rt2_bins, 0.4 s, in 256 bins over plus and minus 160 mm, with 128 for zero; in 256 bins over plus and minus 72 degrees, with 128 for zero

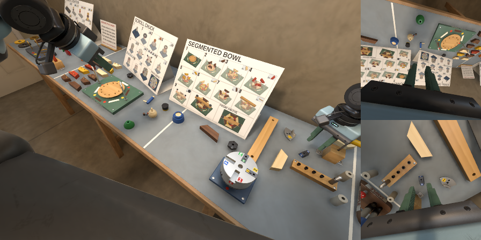R 568 -326 92, -1 1 -100, 72 70 0, 30. L 467 380 315, 57 -1 -82, 30 94 19, 21. Base. Head 19 48. Camera 121 25 555, 64 21 -74, 32 -95 0

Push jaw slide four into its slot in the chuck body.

0 130 125 118 128 128 124 185 128 128 128 128 128 128 205 128 128 128 128 128
